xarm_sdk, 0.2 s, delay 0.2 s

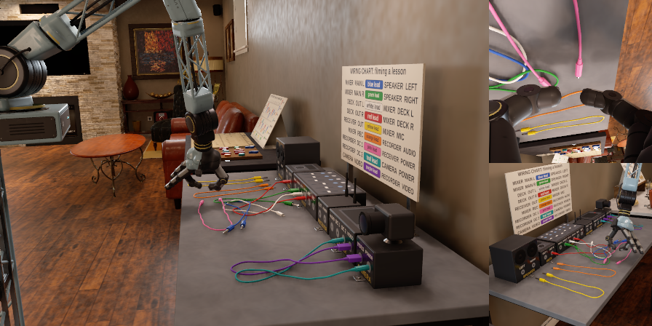R 603 120 67, 9 42 -90, -90 43 11, 22, tips 0 -23 158, 30 125 157, 0 22 160, -30 124 157. Camera 285 -1398 469, 29 94 -20, 95 -30 -3
arm.set_servo_cartesian([602.8, 119.6, 67.0, 172.9, 24.8, -118.6])
arm.set_gripper_position(124)
arm.move_thumb(0.0, -23.4, 157.6)
arm.move_index(30.3, 125.1, 156.5)
arm.move_middle(0.0, 22.0, 160.0)
arm.move_ring(-30.3, 124.4, 156.7)

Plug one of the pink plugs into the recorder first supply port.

arm.set_servo_cartesian([588.2, 126.0, 52.3, 172.4, 24.9, -117.3])
arm.set_gripper_position(123)
arm.move_thumb(0.0, -23.5, 157.5)
arm.move_index(30.3, 125.2, 156.2)
arm.move_middle(0.0, 21.9, 159.9)
